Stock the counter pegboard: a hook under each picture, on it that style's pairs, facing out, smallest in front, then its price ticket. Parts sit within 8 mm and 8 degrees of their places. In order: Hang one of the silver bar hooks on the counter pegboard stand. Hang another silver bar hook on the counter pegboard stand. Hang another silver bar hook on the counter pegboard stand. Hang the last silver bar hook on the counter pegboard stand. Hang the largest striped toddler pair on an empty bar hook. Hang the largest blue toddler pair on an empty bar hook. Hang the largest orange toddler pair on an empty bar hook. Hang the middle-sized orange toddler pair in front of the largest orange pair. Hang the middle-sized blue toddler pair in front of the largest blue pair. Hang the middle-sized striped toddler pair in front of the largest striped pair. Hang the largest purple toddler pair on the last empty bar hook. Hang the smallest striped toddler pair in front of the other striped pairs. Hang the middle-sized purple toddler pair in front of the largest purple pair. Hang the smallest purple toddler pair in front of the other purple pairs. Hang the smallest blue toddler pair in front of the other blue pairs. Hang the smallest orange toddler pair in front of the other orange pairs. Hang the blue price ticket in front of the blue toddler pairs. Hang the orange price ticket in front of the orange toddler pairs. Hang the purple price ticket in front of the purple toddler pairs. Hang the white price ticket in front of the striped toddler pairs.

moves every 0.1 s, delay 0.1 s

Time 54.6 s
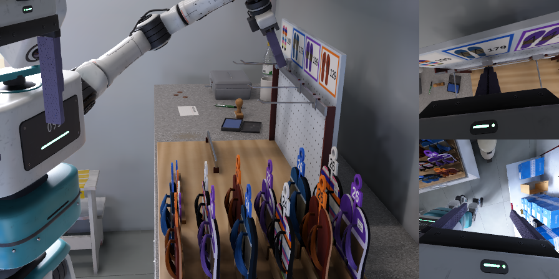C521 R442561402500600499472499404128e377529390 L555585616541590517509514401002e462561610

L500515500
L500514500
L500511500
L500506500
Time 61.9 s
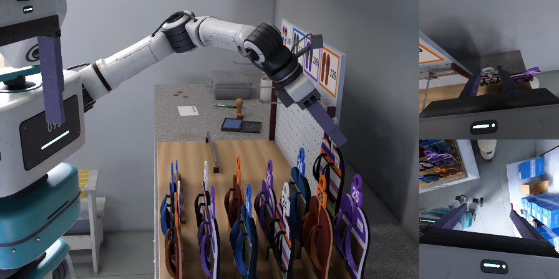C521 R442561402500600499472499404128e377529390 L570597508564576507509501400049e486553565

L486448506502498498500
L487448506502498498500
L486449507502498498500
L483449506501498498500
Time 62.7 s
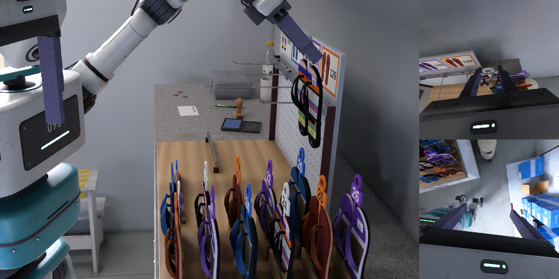C521 R442561402500600499472499404128e377529390 L553554513569571512513503401049e473536564

L455493500498502496500
L457504503497502497500
L462512516498502498500
L467517530498502499500
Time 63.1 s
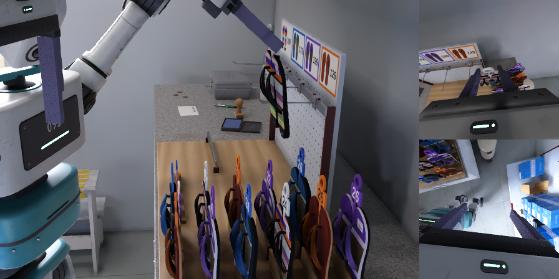C521 R442561402500600499472499404128e377529390 L533551514575566507510500400049e466532575

L474519541498502501500
L480519546e485523547
L485520548e484526544
L487519549500500502500
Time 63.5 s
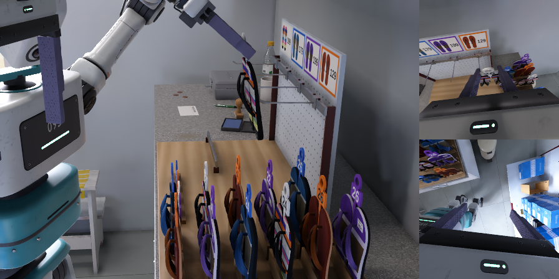C521 R442561402500600499472499404128e377529390 L523559532575566504507497400049e460540596

L490518550
L492517551500500502500
L493517551500500503500
L494517551
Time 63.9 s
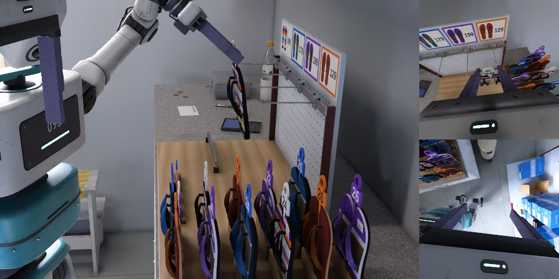C521 R442561402500600499472499404128e377529390 L518568558573568503506497400049e452562617

L495517550501499502500
L495516551501499502500
L496515551501499502500
L497516552500499502500
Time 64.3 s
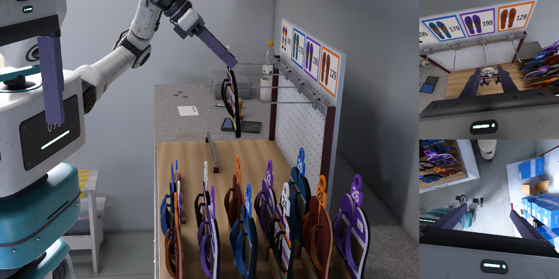C521 R442561402500600499472499404128e377529390 L517575577571570504507498400049e447576624

L497516551500499502500
L497516551501499502500e482530506
L498516551501499502500e480523504
L498516552501499502500
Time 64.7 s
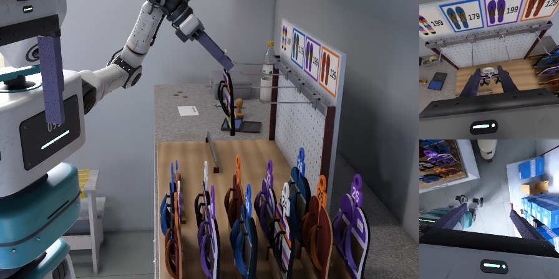C521 R442561402500600499472499404128e377529390 L516582600569572504508499400049e439593628

L498515551500500502500
L499515551500500502500
L500516551501499502500
L500516551501499502500e494511499
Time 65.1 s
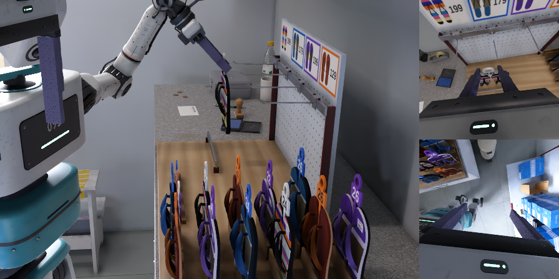C521 R442561402500600499472499404128e377529390 L516589623566575504508499400049e431601629

L502515549
L505513544501499501500
L507510534501499501500
L508506522
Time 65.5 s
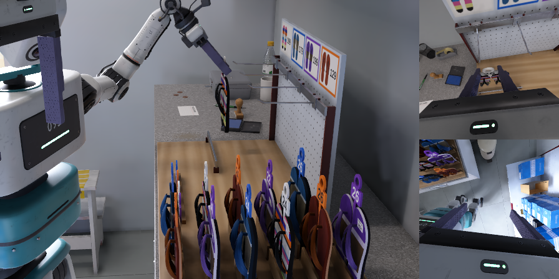C521 R442561402500600499472499404128e377528390 L517596644564576505508500400049e429604629

L506502511
L503499503
hold
L501499499500500501500
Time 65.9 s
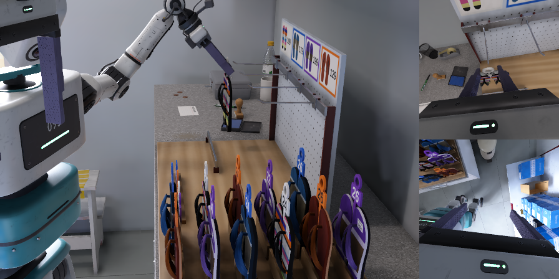C521 R442561402500600499472499404128e377528390 L519597649564576506509500400049e429602629

hold
L500500500
hold
hold
L506500500
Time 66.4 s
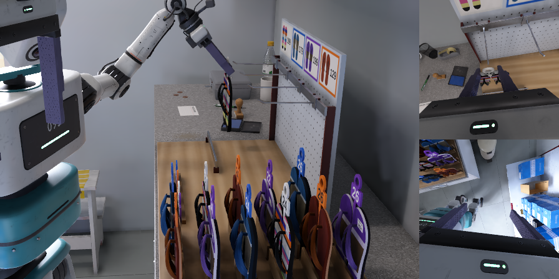C521 R442561402500600499472499404128e377528390 L519597648564577506509500400049e430602629

L514500501
L523500502
L530500503
L532501504
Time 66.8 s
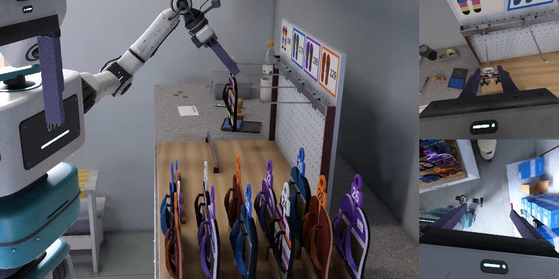C521 R442561402500600499472499404128e377528390 L525597649564577505508500400049e432599629

L532501504
L533501503
L533501503
L531502503
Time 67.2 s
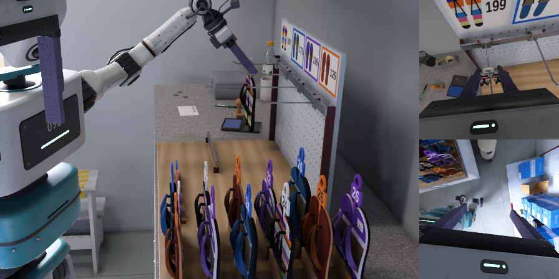C521 R442561402500600499472499404128e377528390 L540598650563577505509500400049e440591628

L528503503
L520504502
L511504501
L504503500
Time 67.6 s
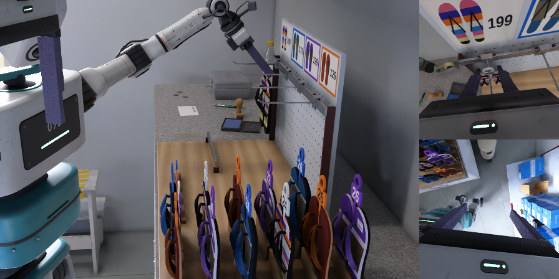C521 R442561402500600499472499404128e377528390 L552599651563577506509500400049e447584625

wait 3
L500499500500500500512
hold
hold
L500500500
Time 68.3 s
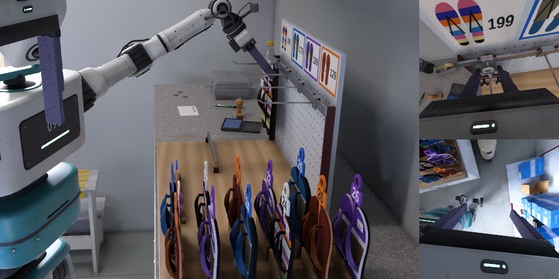C521 R442561402500600499472499404128e377528390 L553600651564577506509500400049e448584625

hold
hold
hold
hold
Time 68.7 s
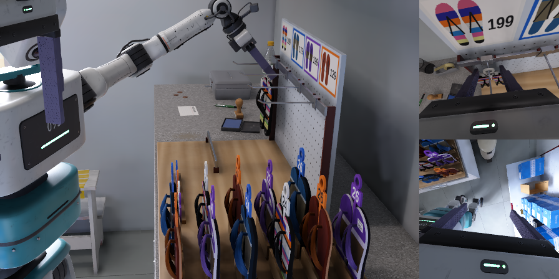C521 R442561402500600499472499404128e377528390 L553600651564577506509500400061e448584625

L494494500
L488486498500500500507
L482476494
L478470488
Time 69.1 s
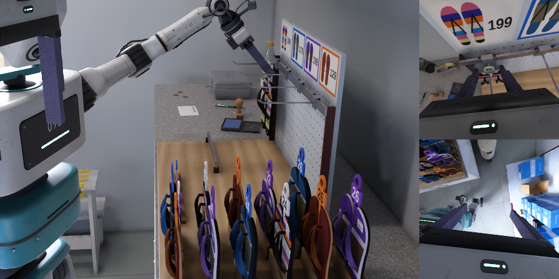C521 R442561402500600499472499404128e377528390 L550597651564577506509500400061e447584625

L483471476500499500500
L491476464500498499500
L500484455
L507491450501499500500
